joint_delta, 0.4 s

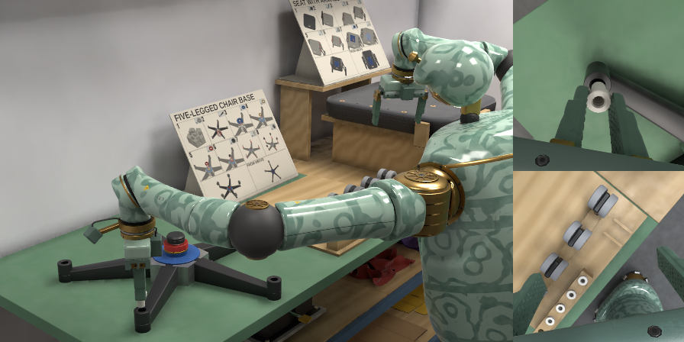R joints 156 62 -113 115 148 -123 132, 477 -330 274, 18 -14 -97, -64 -77 0, 110. L joints 108 68 -91 73 126 -108 -93, 559 520 87, 1 -1 -100, 73 -68 1, 22. Torso joints 177. Base. Camera -402 1343 758, 60 -73 -32, -77 -63 0

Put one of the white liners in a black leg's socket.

L488503500505491516494479 B500500500
